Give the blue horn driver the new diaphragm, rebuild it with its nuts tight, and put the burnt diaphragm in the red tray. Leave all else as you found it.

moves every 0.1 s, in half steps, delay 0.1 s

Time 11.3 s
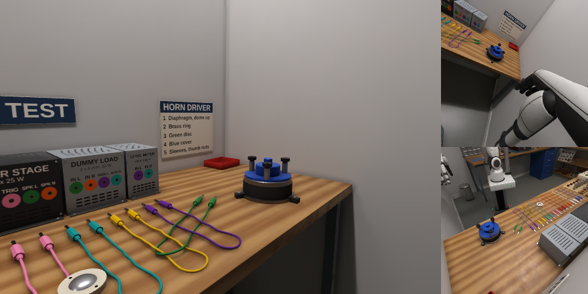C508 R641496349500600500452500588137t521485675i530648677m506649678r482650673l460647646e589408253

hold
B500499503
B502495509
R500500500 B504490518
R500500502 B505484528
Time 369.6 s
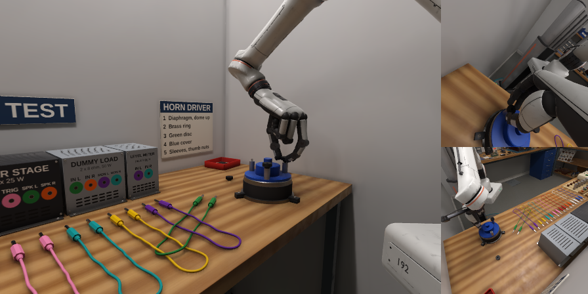C508 R548529427500600501569501428017t521546677i534584678m508583677r486560580l469559572e568428363

R503502497500610503500
R501502499500612503500
R501500499498582504500
R503500497500538506500
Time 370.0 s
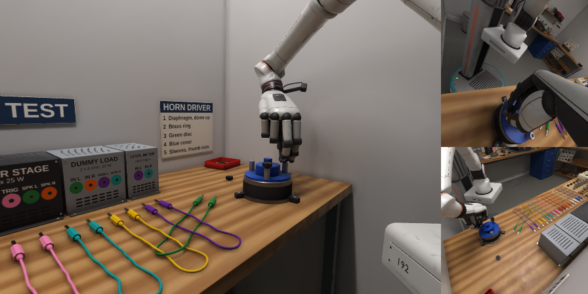C508 R548529427501600501494501400017t521545677i534584678m508583677r486560580l469559572e576430369

R502502496501508504500
hold
Rt503511497
R501500499t501505499i499497499m500499500
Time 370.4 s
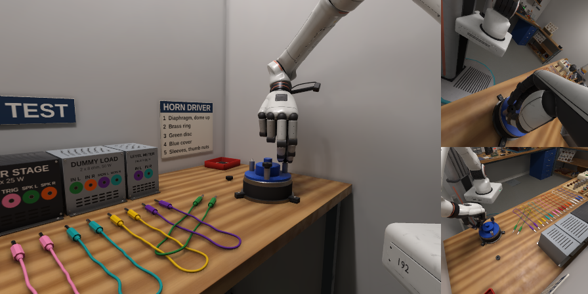C508 R548529427499600500477500403017t521546677i534584678m508583677r486560580l469559572e579429368

R501500499499498499500t500499500i500501500m500501500
R501500499499470499500
R501500499500426500500t500499500i500502500m500502500
R501500499500398500500t500498500i500502500m500502500
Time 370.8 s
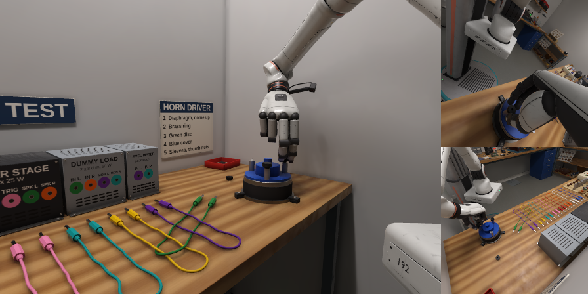C508 R549529427499600500494500400020t521544677i534585678m508584678r486560580l469559572e577430369

R500500500501390499500t500497500i500504500m500503500
R499498499501390499500t500495500i500506500m500507500r500498505l500499502
R499498499500390497500t501497500l501497507
R500498500500390497500t501499500r500496506l501498505
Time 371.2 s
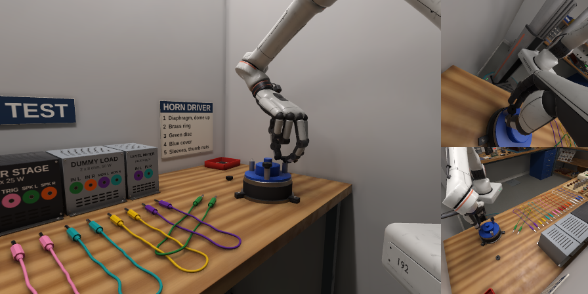C508 R549529427498600500568501427030t521540677i534591678m508590678r486559583l469559574e569429364

R499496499500386497500i500501500m501502500r500499508l501497505
R500496497500390497500l501498504
R500496497501390499500r500501505l501498504
R501496499503390500500r500500503l501500503
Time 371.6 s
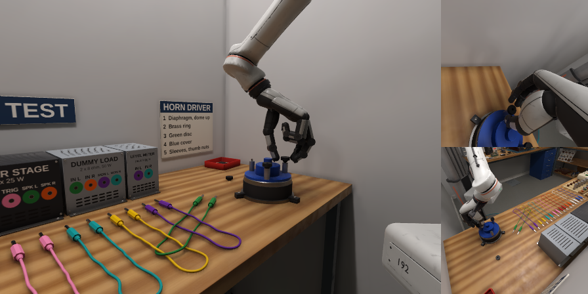C508 R549530427500600499600500502033t521539677i534593678m509593678r486557591l470555581e569420350

R500496497503390500500
R499496496500394500500l500501502
R499496496500396500500
R500496497501402501500
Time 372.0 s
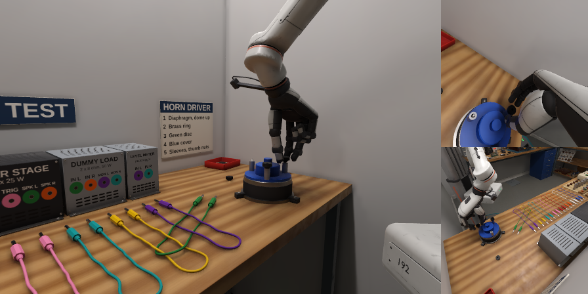C508 R549530427500600499574501568033t521539677i534593678m509593678r486557594l470555583e581411333

R500496497503414503500
R500498497503426503500
R500498497501440501500
R501496499501468501500
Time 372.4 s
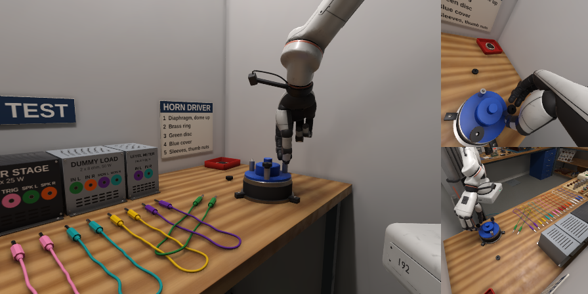C508 R549530427501600499511501599033t521539677i534593678m509593678r486557594l470555584e591408321

hold
hold
hold
Rt500506500i500496500m500495500
Ri500490500m500490500
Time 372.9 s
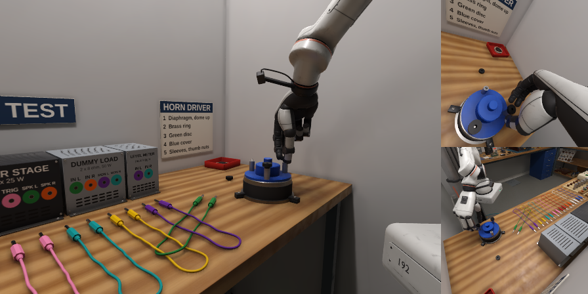C508 R549529427501600500503500600033t521539677i534593678m509593678r486557594l470555584e593408319

Rt500505500i500496500m500495500
Rt500505500i500495500m500495500
Rt500503499i500499500m500499500
Rt500508497i499496499m499496498r500500497l500500498
Rt501514496i499494498m499494497r500500496l501501496
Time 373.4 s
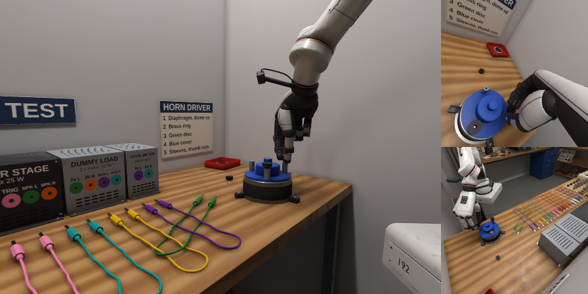C508 R549529427500600500503500600020t521545677i534586678m509586678r486557594l470555584e593408319

Rt501514496r500500496
Rt502515496i499493498m500494498r500500496l501501496
Rr500500496l501501497
Rr500500496l501501497
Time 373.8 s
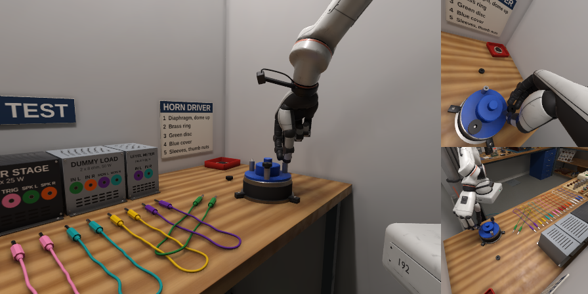C508 R549529427500600500503500600017t521547676i534585678m509585677r486557589l470556580e593408319

Rr500501496l500501497
R499498499500514500500
R500498500500542500500r499501496l500501497
R500500500500566500500
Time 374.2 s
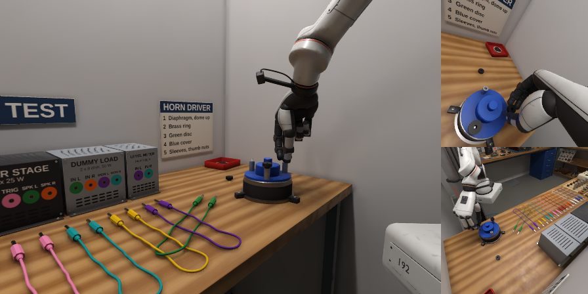C508 R549529427500600500507500600017t521547676i534585678m509584677r487558584l470558576e592408319

R499498501501578499500r499501497l500501497
R499498501500588497500
R499500501500600497500r500502498
R500500503499604499500
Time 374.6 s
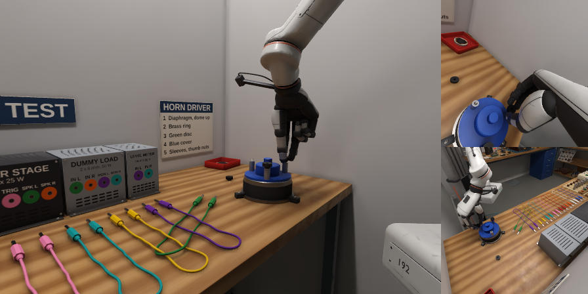C508 R549529427499600500552500585017t521546676i534584678m509584677r486558581l469559573e585409328

R501498501499610499500
R501500501499612499500
R501500501499612499500
R503498500497610500500
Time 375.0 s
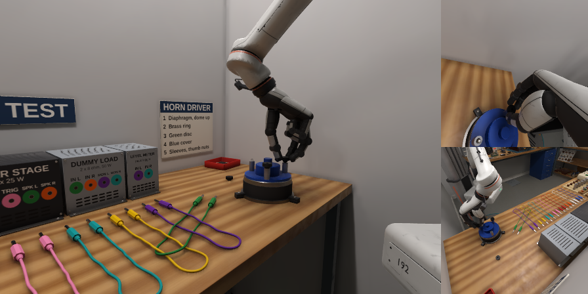C508 R549529427500600501598500522017t521546676i534584678m509584677r486560579l469559572e571417345

R503500500497610500500
R503500500499608501500
R503500500499612501500
R504500499499610501500
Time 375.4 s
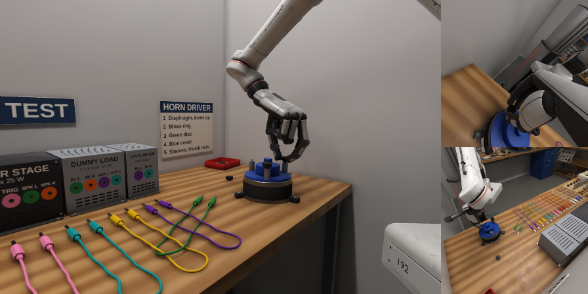C508 R548529427501600501575500434017t521546676i534584678m509584677r486560579l469559572e567427362

R504500499500610503500
R503498497500608503500
R503498497500598503500
R503498497500556503500
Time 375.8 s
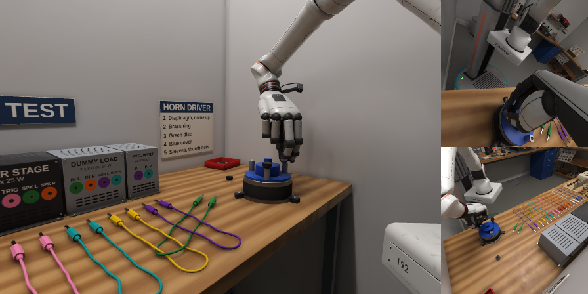C508 R548529427501600500512500401017t520547676i534584678m509584677r486560579l469559572e575431369

R503498497501516504500
hold
hold
Rt502509498i499496499m500496499r500501500
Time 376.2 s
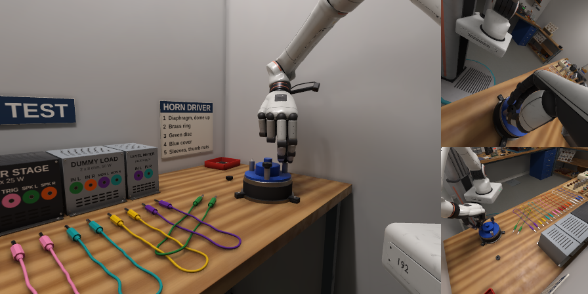C508 R548529427500600500477500403017t520547676i534584678m509584678r486560579l469559572e578429369

R503500497500492500500t501502500i500499500m500499500r500501500
R503500497500452500500t500499500i500501500m500501500r500499500
R501500499500412500500t500499500i500502500m500501500r500499500
R499500499500392500500t500498500i500503500m500502500
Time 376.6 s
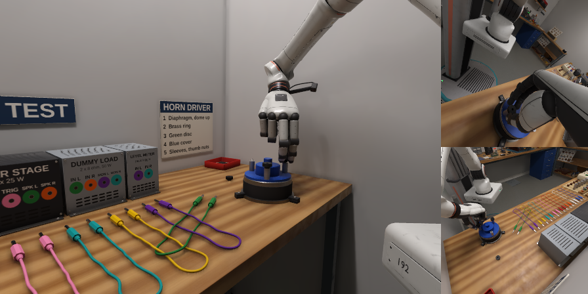C508 R549529427500600500491500400019t520545677i534584678m509586678r486560580l469559572e577430369

R499500499499388499500t500498500i500503500m500503500
R500500497499388499500t500495500i500506500m500507500r500499503l500499502
R499498499500388497500i500506500r500496504l501496504
R499496499500388497500t501498500r500498508l501497507
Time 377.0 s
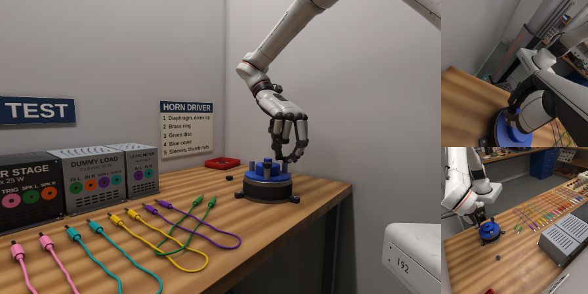C508 R549530427499600500567501426026t520542677i534589678m509590678r486559580l469559573e568428364

R499496499500390497500l501499505
R500498497501388499500r500500504l500500503
R499498496500388500500r500500503l500500502
R499496496500390500500r500500503l500500502
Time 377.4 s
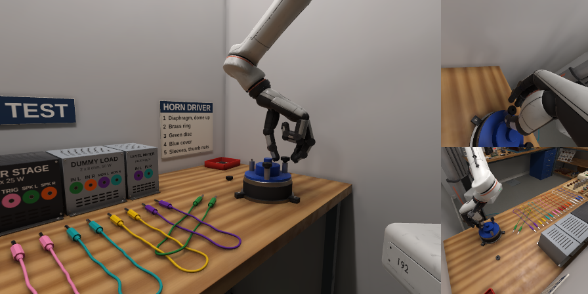C508 R549530428500600499600500490033t521540677i534593678m509594678r486557588l470556579e570419348

R500496497503388500500r500500503l501500502
R499498496501396501500r499500503l501500502
R499498496501398501500l501500503
R499498496501410501500r500501502
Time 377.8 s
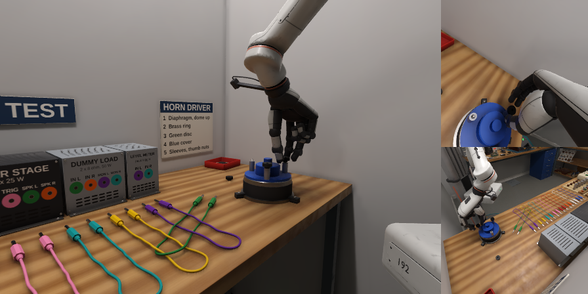C508 R549530428500600499574500567033t521540677i534593678m509594678r486557591l470556582e582410331

R500498494501420501500
R502498496501428501500
R501496499503452503500
R500496500503482503500
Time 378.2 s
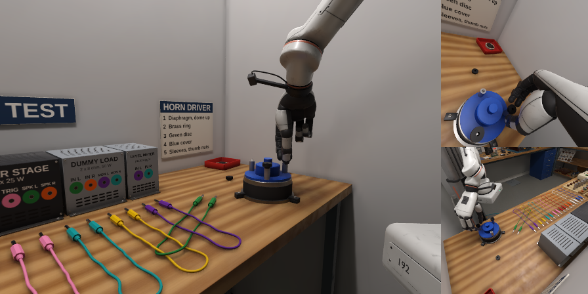C508 R549530427501600499511501599033t521540677i534593678m509594678r486557594l470556584e592408320

hold
hold
Rt500502500i500498500m500498500
Rt500506500i500493500m500494500
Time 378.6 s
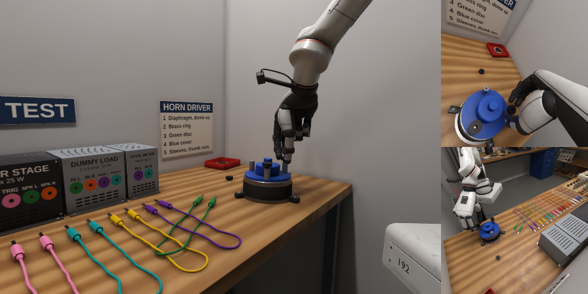C508 R548529427500600500503500600033t521540677i534593678m509594678r486557594l470556584e593408319

Ri500495500
Rt500505500i500495500m500494500
Rt500501500i500498500m500498500
Rt500504499m500499499r500500499
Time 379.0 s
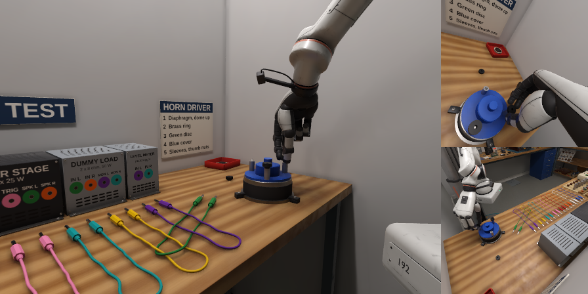C508 R549529427500600500503500600021t521545677i534587678m509586678r486557594l470556584e593408319

Rt501509497i499497499m500497498r500500496l500500497
Rt501514495i499494498m500495497l501500496
Rt501514496m500495498r500500496
Rt501514496i499494498m500494498r499500496l501501496
R500498500500498500500r499500496
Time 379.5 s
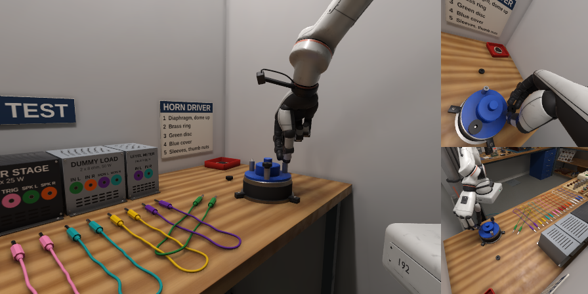C508 R549530427500600500503500600017t522547676i534585678m509585677r486557590l470556581e593408319

Rr500501496l500501497
R500498500500502500500r500501496l500501497
R500498500500526500500r500501496l500501497
R500498500500556500500
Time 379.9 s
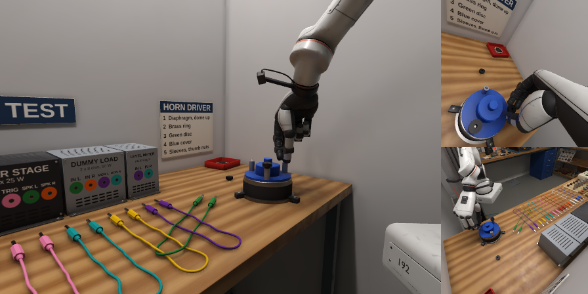C508 R549529427500600500502500600017t522547676i534585677m509585677r486558585l470557577e593408319

R500498500501572499500r500501497l500501497
R501498501500582497500
R501498501499594499500r499502498l500501498
R501500501499602499500
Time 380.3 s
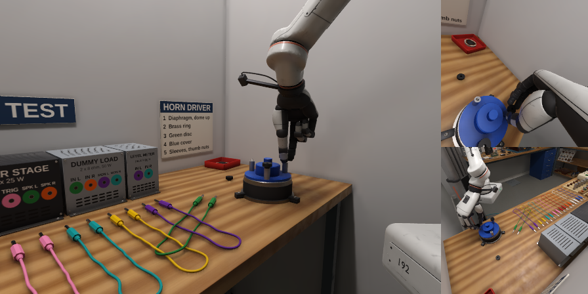C508 R549529427499600500550500586017t522547676i534585677m509585677r486559581l469559573e587409326

R501500501499608499500
R501498501499610499500r500502499
R503498500497608497500
R503500500497612497500
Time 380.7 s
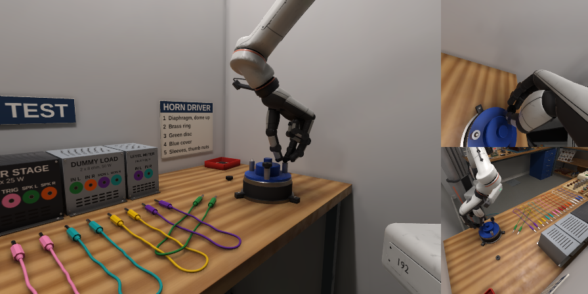C508 R548529427499600501597501525017t521546676i534584677m509585677r486560580l469559572e573415342

R503500500497612500500
R504500499499610501500
R503500497499612501500
R503500497499610501500
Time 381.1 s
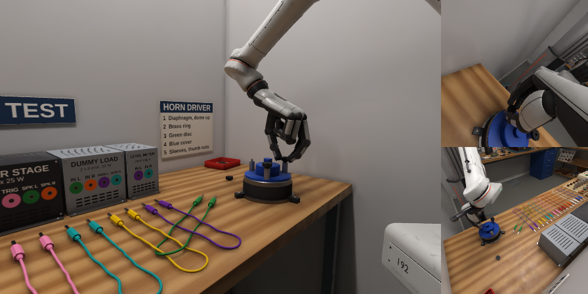C508 R548529427500600501583500444017t521547676i534584677m509585677r486561579l469559572e567426360

R503500497499612501500
R503498497500608503500
R503498497500610503500
R503498497500582503500
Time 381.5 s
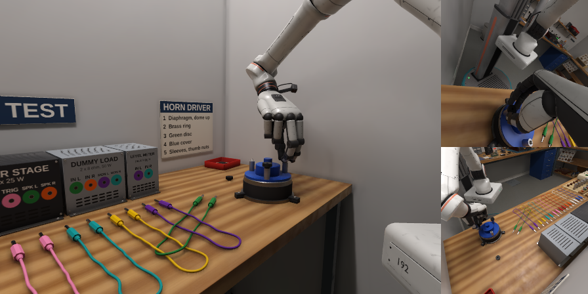C508 R548530427502600500525500403017t521547676i534584677m509585677r486561579l469559572e573431369

R503498497500536506500
R500498497501510504500
R500498497
hold
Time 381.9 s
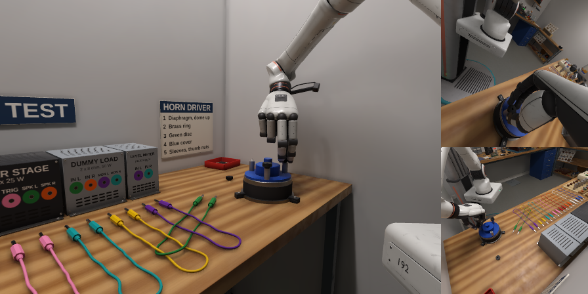C508 R549529427501600500477500403017t520547676i534584677m509585677r486561579l469559572e578429369

Rt503514497i499496499
Rt501506498i500498499m500497499
R500500497500498500500t499500500i500500499m500501500
R500500497500470500500t500499500i500501500
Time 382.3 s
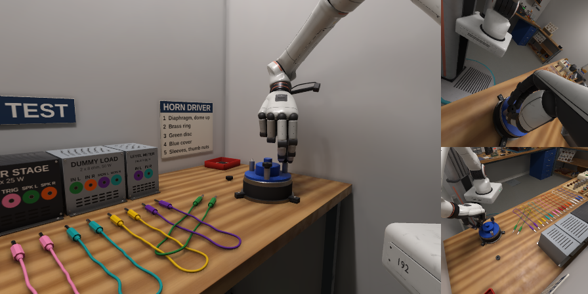C508 R549529428500600500477500403017t521547676i534585677m509585677r486561579l469559572e579429369

R501500499500426500500t500499500i500502500m500502500
R500500497500398500500t500498500i500502501m500502500
R499500499500392500500t499497500i500503500m500503500
R499498499500390497500t500495499i500505500m500505500r500500504l500499502
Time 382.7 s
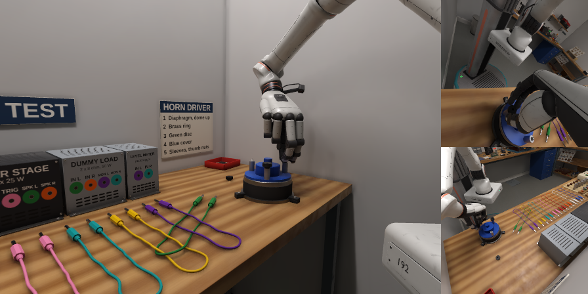C508 R549530427499600500523501403022t521544677i534586677m509587677r486561579l469559572e573430368

R499498499500388497500t500497500i500505500r500499506l501497508
R499498499500388497500r500498505l501498506
R499498499500390497500r500497508l502497505
R500496497501388499500m500501500l501498504
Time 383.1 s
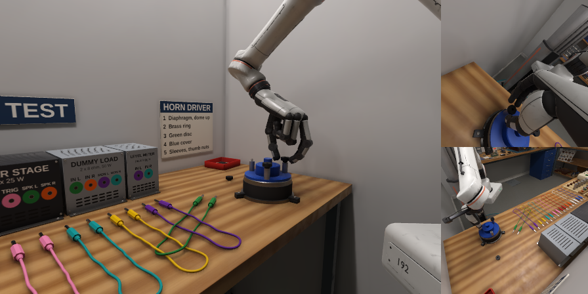C508 R549530427499600499588501452031t521540676i534592678m509592677r486560585l469557578e567425358

R500496497501388499500i500501500r500498506
R500496497501392499500r500500503l500500502
R500496497503390500500r500500503l500501502
R500496497503390500500
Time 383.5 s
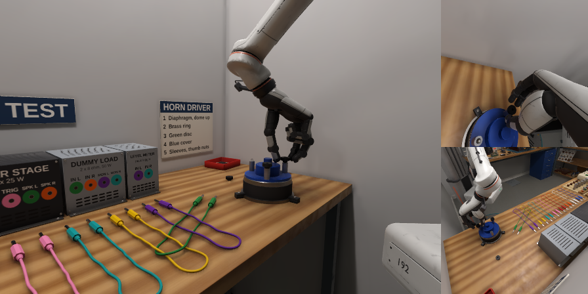C508 R549530427500600499597501523032t521540677i534593678m509593677r486557592l470554582e574415342

R499496496503396500500l501501502
R499498496501404501500
R500498497501416501500
R500498497500426503500
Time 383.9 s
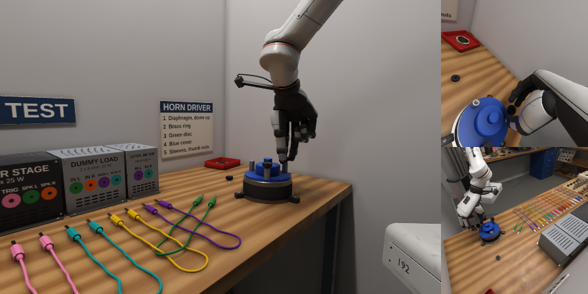C508 R549530427501600499543501590032t521540677i534593678m509593677r486558594l470556584e587409325

R500498497501442504500
R501496499503472503500
hold
R500498500501500501500
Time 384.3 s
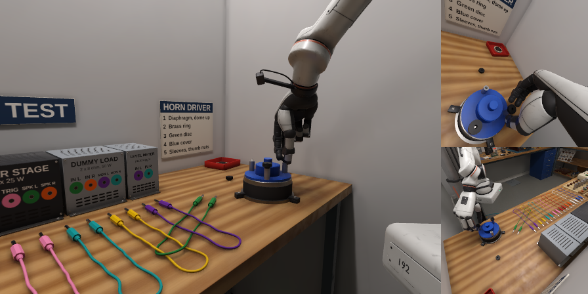C508 R549530427501600499503501600032t521540677i534593678m509593677r486558594l470556585e592408319

hold
hold
Rt501505500i500496500m500496500
Ri500491500m500490500
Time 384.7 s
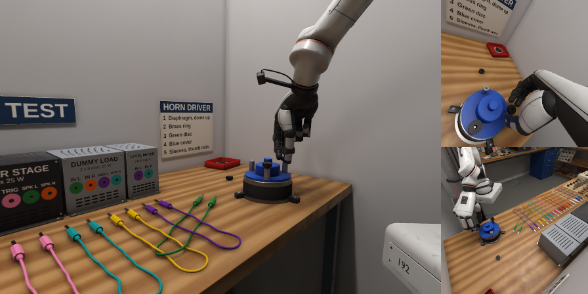C508 R549530427500600500503500600032t521540677i534593678m509593677r486558594l470556585e593408319

Rt500505500i500491500m500495500
Rt500504500i500496500m500495500
Rt500502499i500501500m500499500
Rt501506498i499499499m500497499r500500497l500500498
Rt501510497i499496498m499496498r500500496l500500496
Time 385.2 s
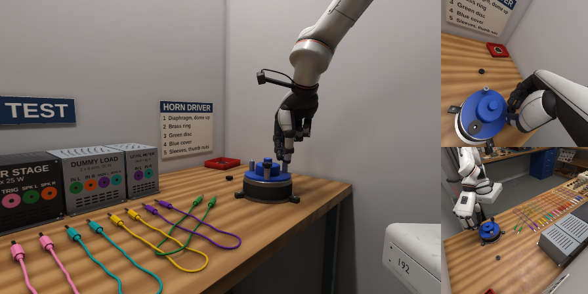C508 R549530427500600500503500600020t521545677i534586678m509586678r486558594l470556585e593408319

Rt500505499i499498500m500498499r500500496l501500496
Rt500506499i500498500m500498499r500500496l501501496
Rt501508498i500497499m500497499r500500496l501501496
Rr500500496
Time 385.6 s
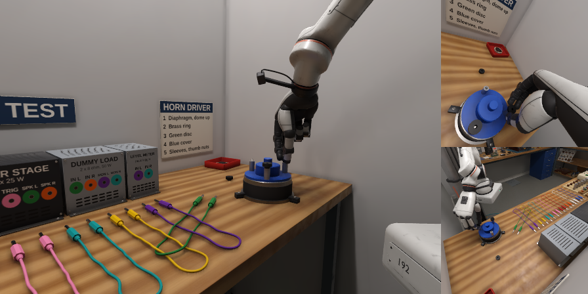C508 R549530427500600500503500600019t521546676i533585678m509585677r486557589l470556580e593408319

Rt501510498i499496499m500495499r500501496l500501497
R500498500500514500500r499501496l500501497
R500498500500542500500r499501496l500501497
R500500500501564499500t501511497i499496499m499495498r499501496l500501497
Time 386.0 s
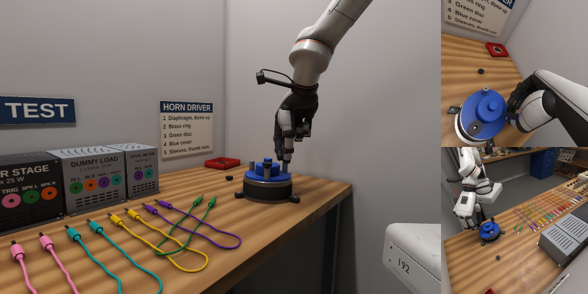C508 R549529427500600500507500600018t521546677i534585678m509585678r486558584l470558576e592408319

R500500500500578497500t501512496i499495498
R500500500499590499500t501514496i499494498m499494497r500502498l500501499
R500500500499598499500m500494497
R500500500500606497500r500502499
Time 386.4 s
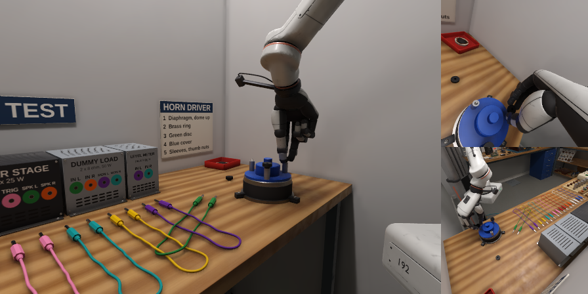C508 R549530427499600500552500586017t521546676i533585678m508584678r486559580l469559573e585409328

R501500501499608499500
R501500501497610500500
R503500500496608498500
R501500499497608500500
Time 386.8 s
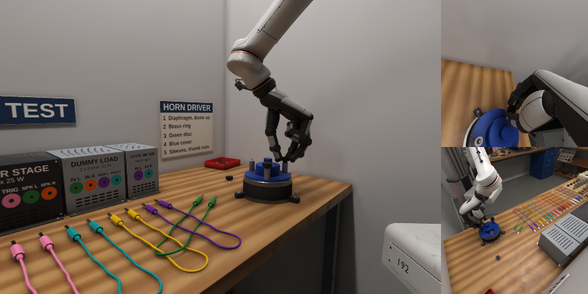C508 R549530427499600501598500521017t520546676i533584677m509584677r486561580l469559573e571417345

R501500499497610500500
R501500499497612500500
R501500499499608501500
R503500497500610503500
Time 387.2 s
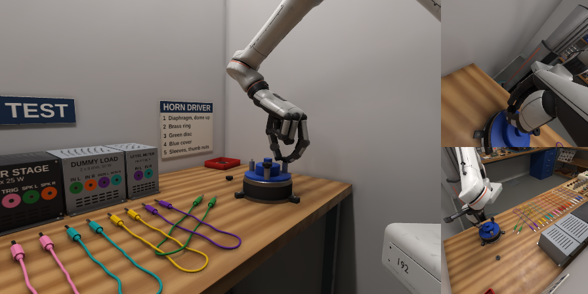C508 R548530427501600500582500442017t520546676i533584677m509584677r486561580l469559573e567428362

R503498497500612503500
R503498497500612503500
R503498497500598503500t503514496
R501498499498554504500
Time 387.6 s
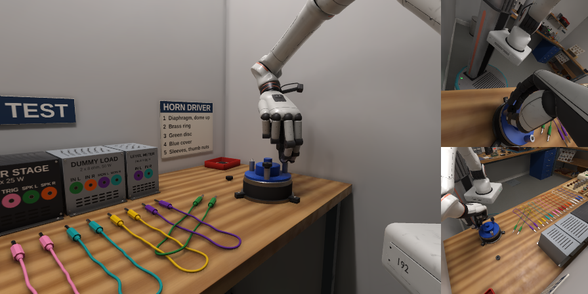C508 R549530427502600500501500400017t520546676i533584677m509584677r486561580l469559573e575430369

hold
hold
R500498497501500501500t503511497i499496499m500495498
Rt503509497i499497499m500496498
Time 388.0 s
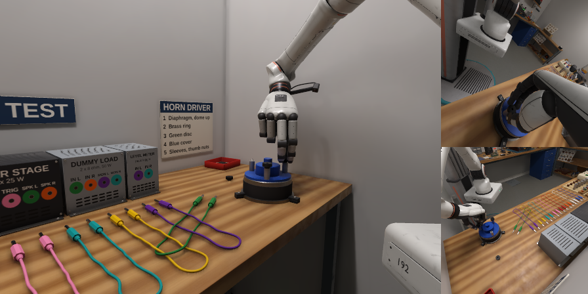C508 R549530427500600499478499403017t520547676i533584677m509584677r486561580l469559573e578429369

Rt502506498i500498499m500497499
R501500499t500502500i500499500m500499500
R501500499501486501500t499500500i500501500m500501500
R501500499501444501500t500499500i500501500m500502500
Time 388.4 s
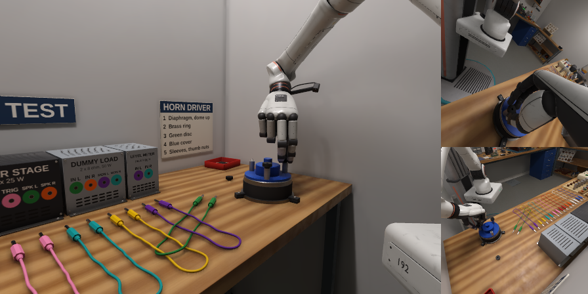C508 R548530427500600500477500403018t521546676i534585678m509585678r486561580l469559573e578429369

R501500499500406500500t500498500i500502500m500502500
R499500499500392497500t500498500i500502500m500502500
R499498499500392497500t500495500i500506500m500506500r500499502l500499502
R499498496500390497500t500496500m500506500r500496505l500500504
